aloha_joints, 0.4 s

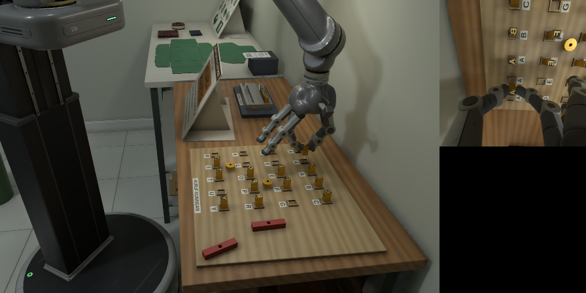R joints -36 71 -30 74 27 54 127, 684 194 887, 0 0 -100, -84 -54 0, 9, tips 0 -18 175, 30 112 167, 0 15 178, -30 114 165. Torso joints 934. Base. Camera 842 -622 1372, -38 76 -53, 89 45 0
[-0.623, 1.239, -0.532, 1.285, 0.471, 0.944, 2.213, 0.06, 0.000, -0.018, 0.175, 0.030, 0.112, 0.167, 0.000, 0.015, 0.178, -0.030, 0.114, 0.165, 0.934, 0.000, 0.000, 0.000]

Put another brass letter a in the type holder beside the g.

[-0.767, 1.130, -0.556, 1.414, 0.469, 0.942, 2.289, 0.00, 0.000, -0.007, 0.171, 0.030, 0.101, 0.174, 0.000, -0.002, 0.170, -0.030, 0.102, 0.174, 0.934, 0.000, 0.000, 0.000]
